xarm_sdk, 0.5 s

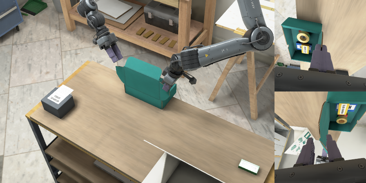R 357 -146 237, 19 70 -69, -95 -4 -30, 30. L 357 141 192, 0 -34 -94, 100 4 -1, 2. Base. Camera 1332 778 1380, -53 -45 -72, -59 80 -6
right.set_servo_cartesian([357.1, -145.6, 237.2, -156.3, 41.5, -71.6])
right.set_gripper_position(275)
left.set_servo_cartesian([356.6, 141.0, 192.1, -179.1, 19.9, 92.5])
left.set_gripper_position(16)
base.move(0.0, 0.0, 0.0)

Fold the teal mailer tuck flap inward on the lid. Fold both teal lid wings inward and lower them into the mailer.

right.set_servo_cartesian([364.3, -152.2, 219.1, -180.1, 33.2, -89.5])
left.set_servo_cartesian([356.4, 141.2, 192.1, -179.0, 20.1, 92.5])
left.set_gripper_position(0)
